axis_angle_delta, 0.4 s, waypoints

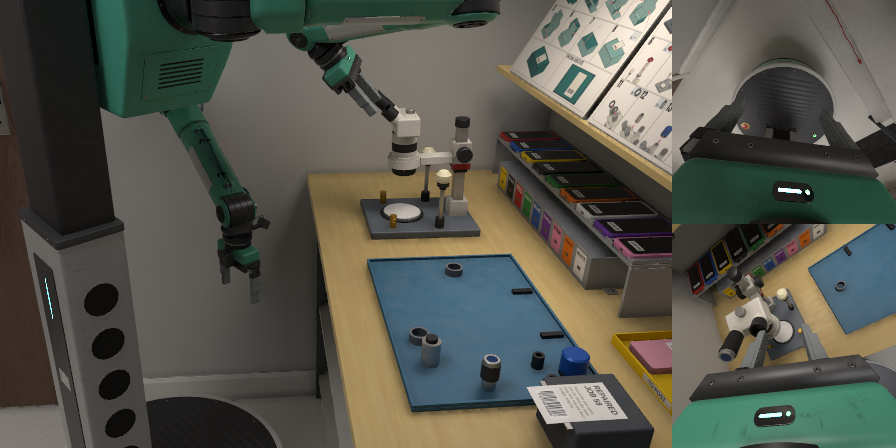R 492 -161 1117, 52 -41 -75, -78 -59 -21, 50. L 269 46 652, 0 0 -100, 0 -100 0, 110. Base. Camera -518 -1132 1494, 62 66 -43, 73 -68 2

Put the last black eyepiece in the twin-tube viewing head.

right position: -6.5 -13.2 -4.4; rotation: 0.58 0.81 0.02 10.6
left position: 0.0 0.0 0.0; rotation: -0.35 0.91 0.21 0.1
base: 0.0 0.0 0.0
